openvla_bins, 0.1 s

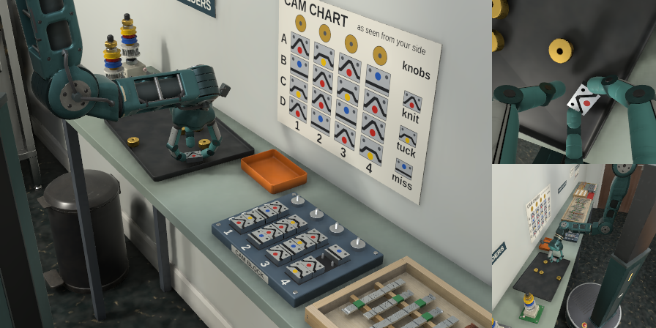R -118 -32 1458, -6 71 70, 25 69 -68, 33, tips 0 -20 150, 23 13 152, -24 14 152. Base. Camera 729, -1 -87 -50

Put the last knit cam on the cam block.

128 122 125 128 128 128 31 128 128 128 128 128 128 128 128 128 128 128 128
